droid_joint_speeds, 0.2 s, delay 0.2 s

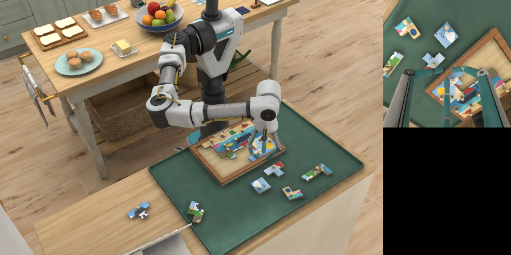R joints 96 43 -79 93 -91 100 33, 566 -160 69, -1 0 -100, -96 -27 1, 26, tips 0 -19 199, 17 10 199, -17 10 199. Torso joints 250. Base. Camera 1323 -860 1193, -64 35 -69, 53 84 -7

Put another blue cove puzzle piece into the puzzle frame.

[-0.03, -0.03, -0.01, -0.04, -0.03, -0.04, -0.02, 0.85, 0.000, 0.000, 0.000, 0.000, 0.000, 0.000, 0.000, 0.000, 0.000, 0.000, 0.000, 0.000, 0.00]
